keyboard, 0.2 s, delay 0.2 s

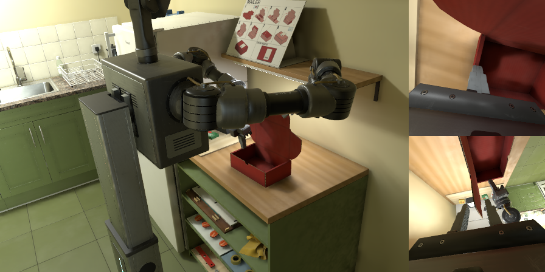R 298 557 1311, -39 74 55, -82 0 -57, 35. L 119 756 1436, 17 98 12, 56 0 -83, 0. Base. Camera 843, -4 43 90, 100 8 0

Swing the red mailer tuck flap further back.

R> a1 f2 w2 x35
